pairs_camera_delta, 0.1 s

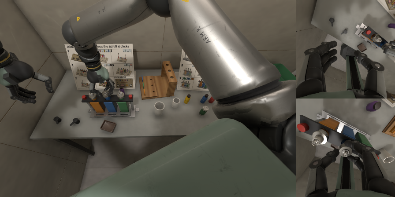R -222 -33 603, 2 67 74, 86 -40 33, 31, tips 0 -25 144, 23 6 146, 0 24 146, -23 11 147. L -424 -22 460, 0 57 82, 87 -41 28, 44, tips 0 32 145, 23 -30 147, 0 -30 147, -23 -30 147. Base. Head -26 55. Camera 667, 0 -57 -82

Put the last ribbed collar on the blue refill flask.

R: position x=+0 y=+2 z=+2 rotation rx=+3.0 ry=+3.8 rz=-2.6 grip=-15 thumb thumb_x=+0 thumb_y=+10 thumb_z=-3 index index_x=+0 index_y=-2 index_z=-1 middle middle_x=+0 middle_y=-9 middle_z=-3 ring ring_x=+0 ring_y=-3 ring_z=-1 | L: position x=-1 y=+1 z=+0 grip=-1 thumb thumb_x=+0 thumb_y=+0 thumb_z=+0 index index_x=+0 index_y=+0 index_z=+0 middle middle_x=+0 middle_y=+0 middle_z=+0 ring ring_x=+0 ring_y=+1 ring_z=+0 | base forward=+0 left=+0 turn_left=+0.0
